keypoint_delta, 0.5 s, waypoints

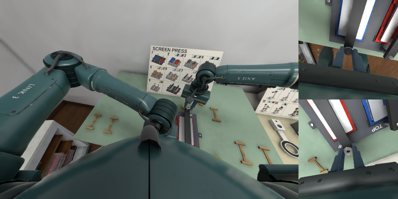R 208 428 310, 0 100 0, -89 0 45, 22. L 36 426 135, 0 100 0, 98 0 -21, 22. Base. Head 0 50. Camera 523, 0 77 64, 100 0 0

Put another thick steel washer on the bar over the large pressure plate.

R499509500498500503506501498 L500510500495500501504500499 B500500500 E499500
